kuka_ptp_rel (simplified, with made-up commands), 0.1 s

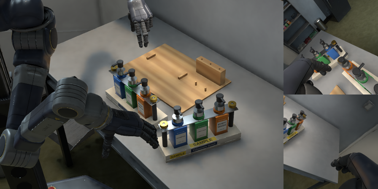R joints 107 57 -40 99 81 -108 -35, 271 -521 384, 0 0 -100, 98 20 0, 96, tips 15 -12 123, 21 106 124, 4 106 125, -13 107 122, -28 104 102. L joints 57 66 -82 105 92 -74 -39, 410 122 291, -1 -1 -100, -14 99 -1, 96, tips 15 12 123, 24 -106 124, 6 -107 125, -10 -41 66, -22 -40 59. Torso joints 705. Base. Camera 212 -1287 1160, 10 77 -63, 98 -19 -7

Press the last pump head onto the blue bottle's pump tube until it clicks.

END
